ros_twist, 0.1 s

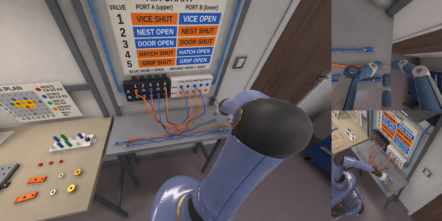R 476 -324 129, 51 -48 -71, -36 -87 33, 21, tips 0 -18 147, 16 9 146, -16 9 147. Base. Head -10 41. Camera 23 136 617, 74 -13 -66, -18 -98 0

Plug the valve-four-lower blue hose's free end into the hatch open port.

twist: {linear: {x: 0.052, y: -0.074, z: -0.197}, angular: {x: 0.05, y: 0.12, z: -0.52}}
gripper: {position: 0.021}
thumb: {thumb_x: 0.000, thumb_y: 0.000, thumb_z: 0.000}
index: {index_x: 0.000, index_y: 0.000, index_z: 0.000}
middle: {middle_x: 0.000, middle_y: 0.000, middle_z: 0.000}
cmd_vel: {linear: {x: 0.000, y: 0.000}, angular: {z: 0.00}}
head: {pan: 0.00, tilt: 0.00}
